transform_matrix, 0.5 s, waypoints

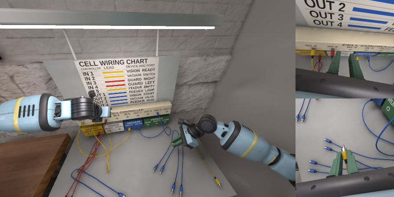R 405 -147 131, 4 58 -81, 100 -5 1, 12. L 506 233 255, 67 0 -75, 1 -100 1, 21. Base. Head 0 34. Camera 96 0 642, 83 0 -56, 0 -100 0
right matrix: 0.032 0.999 0.038 0.405 0.814 -0.048 0.579 -0.147 0.580 0.012 -0.814 0.131; gripper: 0.012
left matrix: 0.745 0.008 0.667 0.506 0.011 -1.000 -0.001 0.233 0.667 0.008 -0.745 0.255; gripper: 0.021
base: 0.000 0.000 0.000
head: 0.000 0.600

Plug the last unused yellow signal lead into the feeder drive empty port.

right matrix: 0.493 0.795 0.354 0.448 0.650 -0.607 0.458 -0.102 0.579 0.004 -0.815 0.139; gripper: 0.000
left matrix: 0.746 0.007 0.666 0.505 0.011 -1.000 -0.001 0.233 0.666 0.008 -0.746 0.255
